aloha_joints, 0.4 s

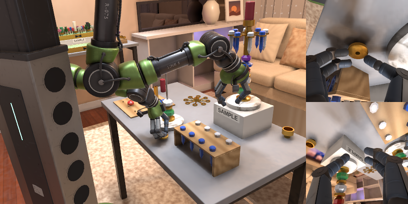R joints 49 -20 126 5 -62 -158, 338 -439 179, 31 14 -94, -42 91 0, 31, tips 0 -24 146, 12 24 147, -12 24 147. L joints -70 2 78 -39 -61 -81, 277 -197 10, 0 -32 -95, 99 14 -5, 25, tips 0 22 130, 12 -24 131, -12 -17 128. Torso joints 678. Base. Camera -498 -659 538, 77 51 -39, 52 -85 -7
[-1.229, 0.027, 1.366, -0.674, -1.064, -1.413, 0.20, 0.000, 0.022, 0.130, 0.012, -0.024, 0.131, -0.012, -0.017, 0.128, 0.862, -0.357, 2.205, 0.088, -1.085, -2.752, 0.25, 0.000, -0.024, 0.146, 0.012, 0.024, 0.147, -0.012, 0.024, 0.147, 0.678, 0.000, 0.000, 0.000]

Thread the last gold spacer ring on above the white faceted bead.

[-1.227, 0.033, 1.338, -0.681, -1.045, -1.399, 0.08, 0.000, 0.016, 0.127, 0.012, -0.014, 0.127, -0.012, -0.017, 0.129, 0.862, -0.357, 2.205, 0.089, -1.085, -2.753, 0.25, 0.000, -0.025, 0.146, 0.012, 0.024, 0.146, -0.012, 0.024, 0.146, 0.678, 0.000, 0.000, 0.000]
